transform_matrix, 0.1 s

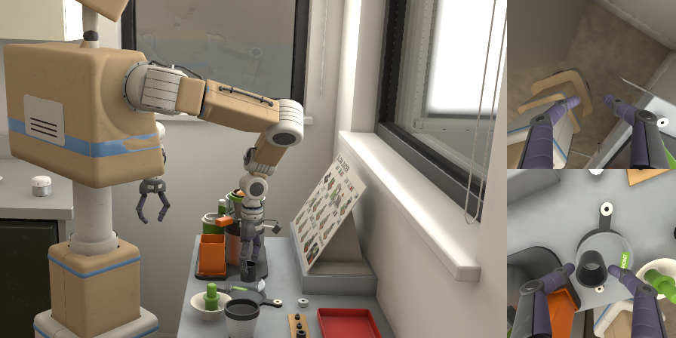R 323 -281 849, -1 0 -100, -93 -38 0, 51, tips 0 -34 146, 0 33 147. L 385 239 833, 0 0 -100, 95 -30 0, 35, tips 0 26 146, 0 -26 146. Base. Camera -775 -1276 1525, 72 65 -26, 68 -73 4
right matrix: 0.378 -0.926 -0.005 0.323 -0.926 -0.378 0.001 -0.281 -0.003 0.004 -1.000 0.849; gripper: 0.051; thumb: 0.000 -0.034 0.146; index: 0.000 0.033 0.147
left matrix: 0.297 0.955 -0.003 0.385 0.955 -0.297 -0.004 0.239 -0.004 -0.002 -1.000 0.833; gripper: 0.035; thumb: 0.000 0.026 0.146; index: 0.000 -0.026 0.146
base: 0.000 0.000 0.000

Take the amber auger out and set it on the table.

right matrix: 0.378 -0.926 -0.005 0.323 -0.926 -0.378 0.002 -0.281 -0.004 0.004 -1.000 0.849; gripper: 0.054; thumb: 0.000 -0.036 0.146; index: 0.000 0.036 0.147
left matrix: 0.297 0.955 -0.004 0.385 0.955 -0.297 -0.004 0.239 -0.005 -0.002 -1.000 0.833
